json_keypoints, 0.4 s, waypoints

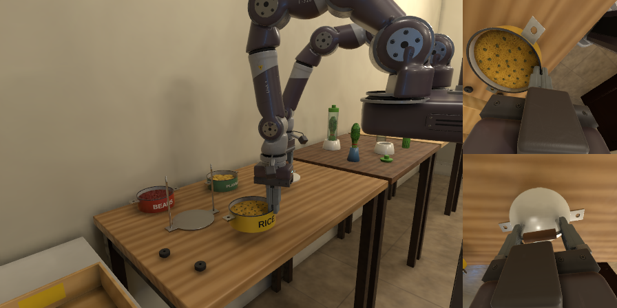R 475 -45 87, 1 0 -100, 5 -100 0, 77. L 305 284 97, -1 -1 -100, -95 -31 1, 4. Base. Camera -89 888 444, 65 -72 -26, -75 -66 -3
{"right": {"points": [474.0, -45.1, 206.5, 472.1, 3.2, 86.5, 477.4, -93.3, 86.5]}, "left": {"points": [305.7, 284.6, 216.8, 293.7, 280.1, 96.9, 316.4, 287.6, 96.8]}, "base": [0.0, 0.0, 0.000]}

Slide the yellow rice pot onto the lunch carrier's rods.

{"right": {"points": [469.7, 11.9, 324.7, 475.0, 55.4, 204.9, 466.6, -30.9, 204.5]}, "left": {"points": [409.1, 341.9, 287.1, 400.8, 338.5, 167.1, 419.5, 345.7, 167.2]}}
